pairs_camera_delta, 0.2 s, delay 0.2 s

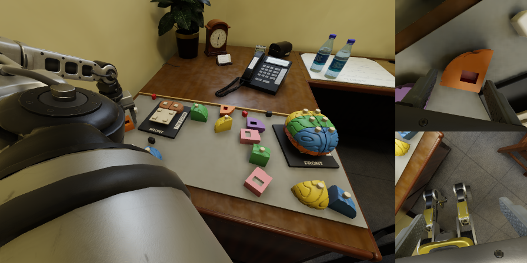R 307 135 45, 0 71 71, 58 57 -58, 110. L -285 -30 651, 0 71 71, 84 -38 39, 69. Base. Head 54 45. Camera 1230, 0 -71 -71

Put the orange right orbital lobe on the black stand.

R: position x=+0 y=+0 z=+0 | L: position x=+0 y=+3 z=+3 rotation rx=+0.1 ry=+0.0 rz=+0.0 grip=-40 | base forward=+0 left=+0 turn_left=+0.0
